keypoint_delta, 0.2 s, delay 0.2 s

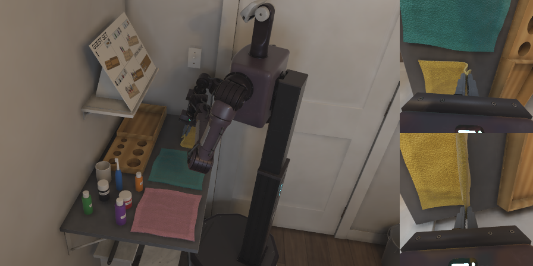R 34 1072 1748, -24 96 13, -96 -25 11, 4. L 5 1074 1531, -24 97 11, -96 -25 12, 4. Base. Camera 1160, 4 57 82, 100 -7 0

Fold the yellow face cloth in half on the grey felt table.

R527509495485496506494496504 L527509491495496510486495511 B500500500
